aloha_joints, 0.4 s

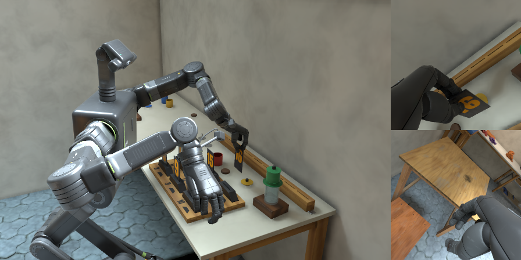R joints 127 79 -102 106 -115 101 -107, 434 -500 290, 0 0 -100, 58 -82 0, 23, tips 15 28 124, 23 65 125, 7 66 126, -10 40 66, -22 39 59. L joints 114 23 -110 101 69 -86 109, 530 95 184, 3 1 -100, -87 -49 -4, 0, tips 15 -39 124, 24 -53 126, 6 -54 126, -10 -41 57, -21 -40 52. Torso joints 266. Base. Camera 469 -1246 850, -9 91 -40, 100 9 -1
[1.987, 0.393, -1.914, 1.765, 1.197, -1.508, 1.904, 0.00, 0.015, -0.039, 0.124, 0.024, -0.053, 0.126, 0.006, -0.054, 0.126, -0.010, -0.041, 0.057, -0.021, -0.040, 0.052, 2.214, 1.377, -1.772, 1.849, -2.012, 1.755, -1.862, 0.24, 0.015, 0.028, 0.124, 0.023, 0.065, 0.125, 0.007, 0.066, 0.126, -0.010, 0.040, 0.066, -0.022, 0.039, 0.059, 0.266, 0.000, 0.000, 0.000]

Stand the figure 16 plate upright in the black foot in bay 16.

[1.955, 0.199, -1.861, 1.786, 1.225, -1.623, 2.084, 0.00, 0.016, -0.048, 0.121, 0.023, -0.049, 0.124, 0.006, -0.050, 0.124, -0.010, -0.042, 0.056, -0.021, -0.041, 0.051, 2.215, 1.375, -1.770, 1.850, -2.011, 1.758, -1.861, 0.24, 0.015, 0.027, 0.124, 0.023, 0.065, 0.125, 0.007, 0.066, 0.126, -0.010, 0.040, 0.065, -0.021, 0.039, 0.059, 0.266, 0.000, 0.000, 0.000]
